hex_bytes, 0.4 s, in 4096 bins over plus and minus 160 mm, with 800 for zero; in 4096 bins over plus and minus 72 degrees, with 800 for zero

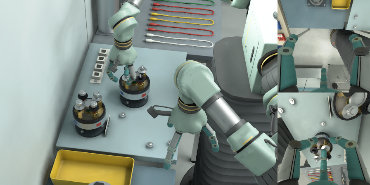R -36 1089 1185, 0 100 0, -65 0 76, 38, tips 0 -27 146, 23 13 146, -23 14 146. L 137 938 760, 0 100 0, -40 0 92, 142, tips 0 82 147, 71 -41 147, -71 -41 147. Base. Camera 1266, 1 70 71, 100 -2 0

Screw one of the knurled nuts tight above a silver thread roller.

8C979FB167F67FE475BC8800800800800800800800800800800800800800800800000800800800800800800800800800800800800
